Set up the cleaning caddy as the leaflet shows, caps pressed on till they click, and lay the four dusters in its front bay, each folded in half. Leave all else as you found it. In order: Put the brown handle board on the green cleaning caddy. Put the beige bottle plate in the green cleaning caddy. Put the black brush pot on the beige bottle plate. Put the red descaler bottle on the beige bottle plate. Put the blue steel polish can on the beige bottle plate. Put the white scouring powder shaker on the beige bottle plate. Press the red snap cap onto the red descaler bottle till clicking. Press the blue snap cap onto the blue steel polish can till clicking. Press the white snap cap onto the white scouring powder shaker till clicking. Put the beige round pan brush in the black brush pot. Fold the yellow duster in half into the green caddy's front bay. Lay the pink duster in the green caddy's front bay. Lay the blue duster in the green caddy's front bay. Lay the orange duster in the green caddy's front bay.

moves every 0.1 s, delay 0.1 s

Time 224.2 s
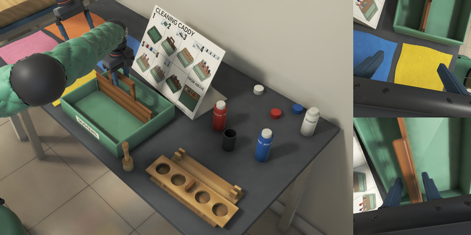C547 R447749524500600500429500429040e420646408 L403733577529591472430500428110e273710639

R499497500
R499491500
R499484500
R499474499
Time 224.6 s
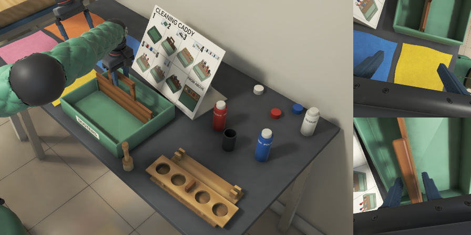C547 R447747524500600500429500429040e419645408 L403733577529591472430500428110e273710639

R498468499
R499469499
R499478500
R499488500
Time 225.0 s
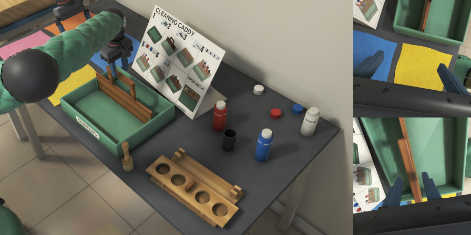C547 R447737524500600500429500429040e417641406 L403733577529591472430500428110e273710639

R499495500
hold
hold
R501498497501499500500
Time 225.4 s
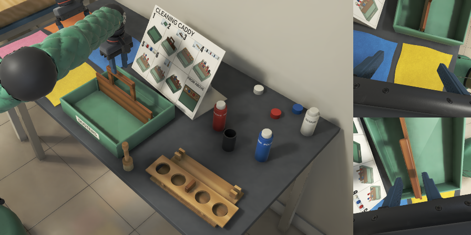C547 R447734524500600500429500429040e417640406 L403733577529591472430500428110e273710639

R503497493501497501500
R508496486501493501500
R514496479501490501500
R519495472501487501500e507518481
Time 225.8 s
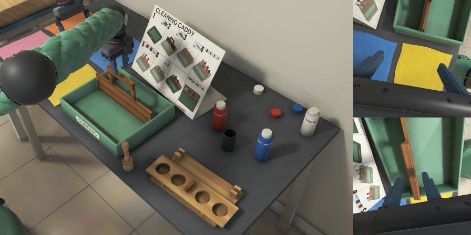C547 R450733520499600501434500425040e417642400 L403733577529591472430500428110e273710639

R523494466501484502500e507521477
R525494463501482502500e506521475
R525494463501482503500
R525495463501482503500
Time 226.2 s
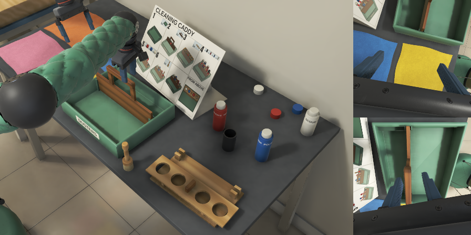C547 R460732507496600502453500412040e418649387 L403733577529591472430500428110e273710639

R524496463501482502500
R523498462501482502500
R524499461501481503500e501511488
R523501462500481503500e500505494
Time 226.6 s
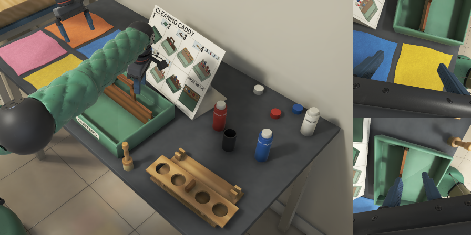C547 R469731493492600503474501403040e418653378 L403733577529591472430500428110e273710639

R523502463500482502500
R522504462499482502500
R522506460499482503500
R522507460499481503500e502505500
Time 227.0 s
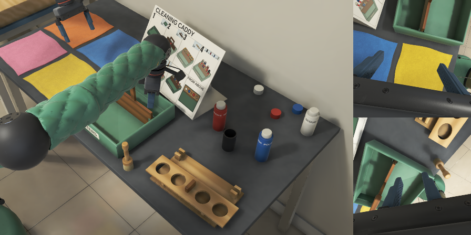C547 R479733477488599501500501400040e417656371 L403733577529591472430500428110e273710639

R522507460499481503500e502503502
R521506461499481502500e503506502
R521507460499482502500e505512501
R522507460499482502500e506513502
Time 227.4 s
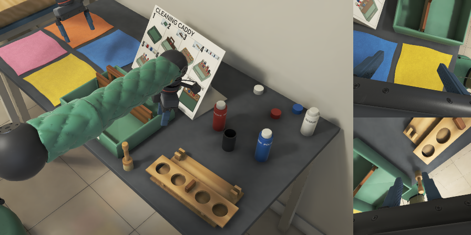C547 R490737459483599495530501405040e416659366 L403733577529591472430500428110e273710639

R522507461498482502500e506512504
R522508461498482502500e506506509
R521507462498482502500e505499513
R522508461498482502500
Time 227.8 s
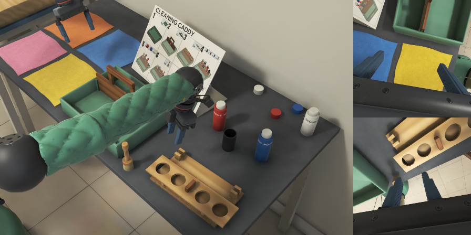C547 R498740445482598490551501414040e416662364 L404733577529591472430500428110e273710639

R520514463498482502500
R518525467498485501500
R514533475498489501500e510512516
R507540485498493500500e511508522
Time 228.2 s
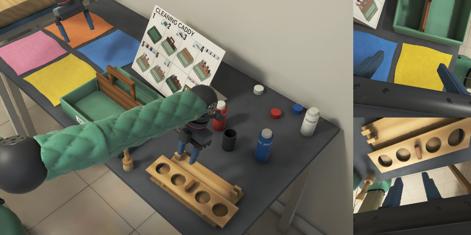C547 R507747429482597484570501429040e417664364 L403733577529591472430500428110e273710639

R502541494e512511522
R499537499e511514519
R499530499e511511520
R498519500e509505521
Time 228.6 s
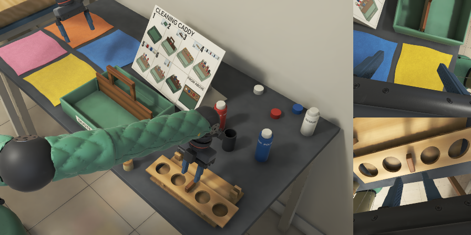C547 R510766426483597481575500434040e420667369 L403733577529591472430500428110e273710640

R498511500e507503519
R498503501e506503516
hold
hold
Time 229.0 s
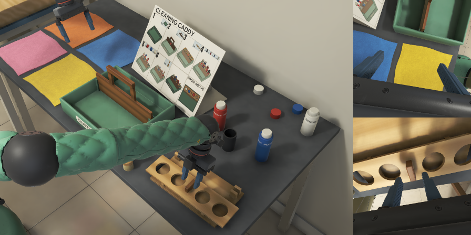C547 R509771426483597481575500433040e420666371 L403733577529591472430500428110e273710640

hold
R499498499
hold
R498499500
R498501500500500500495
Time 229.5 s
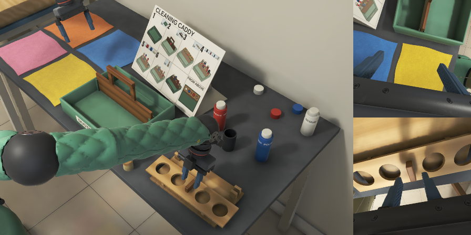C547 R510771425483597481575500433040e420667371 L404733577529591472430500428110e273710640

R498505500
R499509499500499500491
R499511500
R499510500
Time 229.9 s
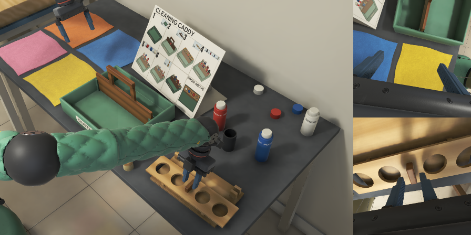C547 R510774425483597481575500434031e421668371 L403733577529591472430500428110e273710640

R498507500
R498503500
R498500500
hold
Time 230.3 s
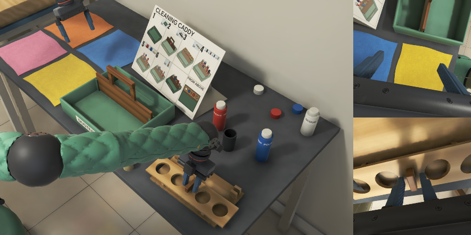C547 R510778425483597481575500434031e422670372 L404733577529591472430500428110e273710640

R498498500500500500469
hold
R499497500
hold
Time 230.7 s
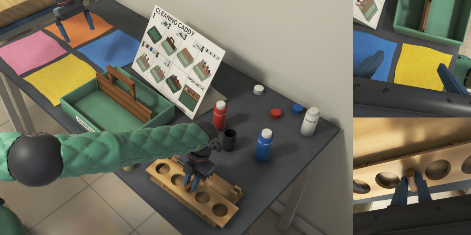C547 R509778426483597481575501434014e422670372 L403733577529591472430500428110e273710640

hold
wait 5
R498496500
hold
hold
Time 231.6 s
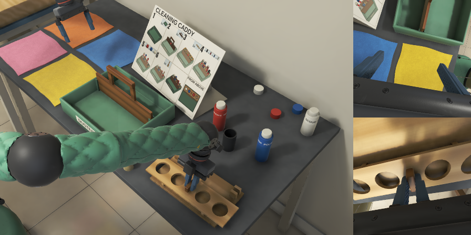C547 R509778426483597481575500434014e421669372 L404733577529591472430500428110e273710640

hold
R498494500
R498490500
R498483500
R499476500
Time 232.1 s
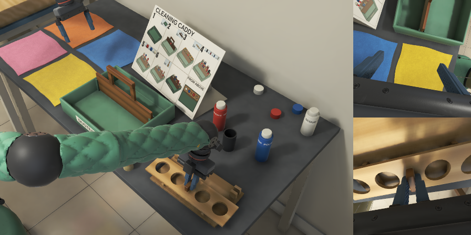C547 R509776426483597481575500434014e421669372 L404733577529591472430500428110e273710640

R499468502
R499462506
R498464518499501500500
R499469530
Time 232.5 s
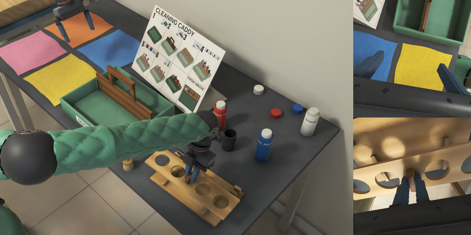C547 R509763427483597481575500434014e419663372 L403733577529591472430500428110e273710640

R499479541499501500500
R499486546500501500500
R499491546500501500500
R499490545
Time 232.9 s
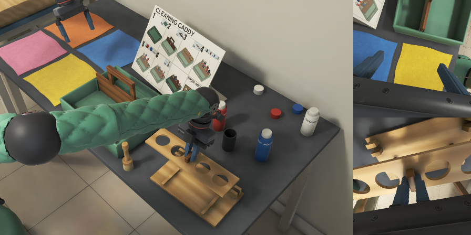C547 R510757442482596480574500433014e421660381 L403733577529591472430500428110e273710640

R498491546500501500500
R499491546500502500500
R498491547
R498491547501501499500
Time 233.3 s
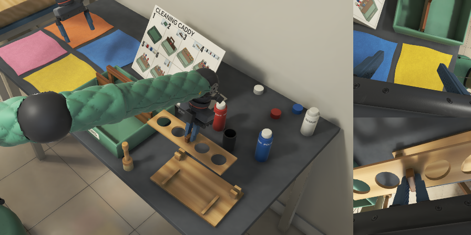C547 R510754463481596481573500431014e425660399 L403733577529591472430500428110e273710639

R495492546501501499500
R491493546500501500500
R485493544500501500500
R480494543
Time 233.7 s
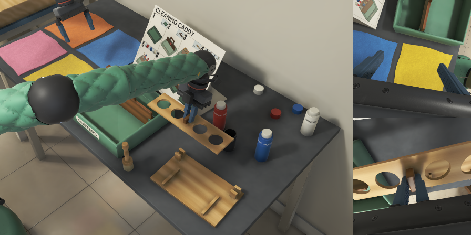C547 R509752480481596481572500430014e425660410 L403733577529591472430500428110e273710639

R475496539
R471497536500501500500e502507525
R468498534e503510519
R465499533e504513516
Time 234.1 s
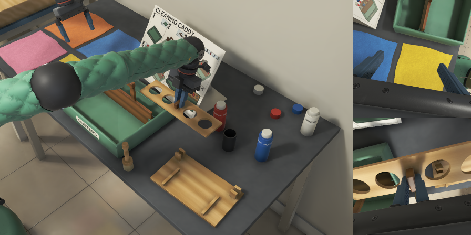C547 R500751496482597481571500430014e425658418 L403733577529591472430500428110e273710639

R465500532e504515515
R464499532e504516515
R466498529e504515515
R477498517501500500500
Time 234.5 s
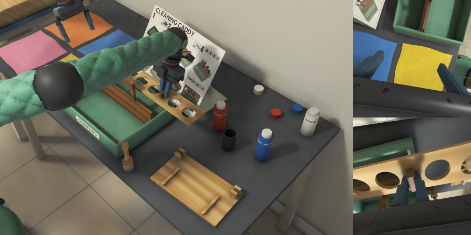C547 R484751512482597482571500430014e426661420 L403733577529591472430500428110e273710639

R490497506
hold
hold
hold
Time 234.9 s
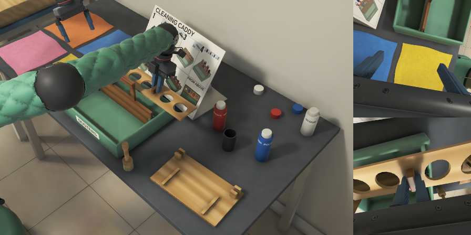C547 R480751514482597482571501430014e426661419 L403733577529591472430500428110e273710639

hold
hold
R499498500
hold
R499499499
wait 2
